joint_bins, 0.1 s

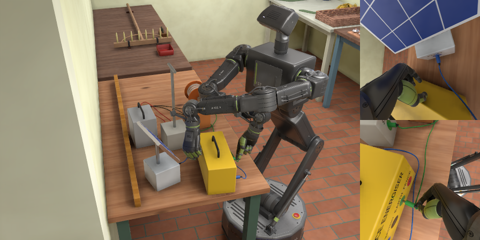R joints 73 -8 -98 96 58 -103 -118, 379 105 873, 68 27 -68, -38 -67 -64, 0, tips 9 49 121, 17 52 125, 7 44 65, -10 41 58, -21 40 53. L joints 96 1 -109 52 92 -85 68, 563 27 935, -47 2 -88, -83 -36 44, 17, tips 15 -24 124, 15 -68 125, 6 -44 75, -10 -40 66, -21 -39 60. Torso joints 425. Base. Camera 1345 998 1891, -50 -69 -53, -80 60 -3

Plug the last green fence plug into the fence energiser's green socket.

128 129 128 128 128 129 127 0 128 128 128 128 128 128 128 129 127 128 128 127 128 128 128 128 130 128 131 128 128 130 45 128 128 128 128 128 128 128 128 128 128 128 128 128 128 128 128 128 128 128
